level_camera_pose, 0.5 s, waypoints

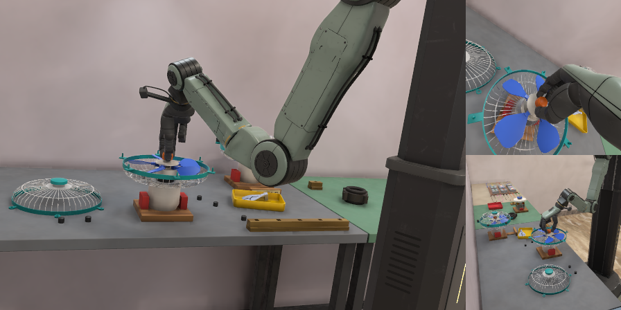R -148 288 1366, 1 100 1, -15 0 99, 22, tips 19 35 148, 32 75 151, 7 78 149, -13 52 67. Base. Camera 466, 2 20 98, 99 -12 0
R463572591501600501485500599022t500500500i500500500m500500500r500500500 B500500500

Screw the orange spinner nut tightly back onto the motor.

R463572591500600501434499576044t500489500i499513499m502510500r500497511
